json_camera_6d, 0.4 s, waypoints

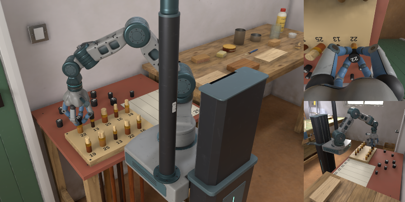R -324 81 1291, -5 83 55, -99 -11 7, 26, tips 0 -22 157, 22 0 158, 0 23 157, -23 0 157. Base. Camera 827, -2 -86 -51
{"arm": {"position": [-0.324, 0.081, 1.291], "rotation": [-0.118, 0.540, -0.833, -0.992, -0.109, 0.069], "gripper": 0.026, "thumb": [0.000, -0.022, 0.157], "index": [0.022, 0.000, 0.158], "middle": [0.000, 0.023, 0.157], "ring": [-0.023, 0.000, 0.157]}, "base": [0.000, 0.000, 0.000]}

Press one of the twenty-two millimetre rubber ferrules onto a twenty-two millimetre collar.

{"arm": {"position": [-0.328, 0.053, 1.279], "rotation": [-0.117, 0.535, -0.837, -0.992, -0.098, 0.076], "gripper": 0.049, "thumb": [0.000, -0.035, 0.157], "index": [0.035, 0.000, 0.157], "middle": [0.000, 0.035, 0.157], "ring": [-0.035, 0.000, 0.157]}, "base": [0.000, 0.000, 0.000]}
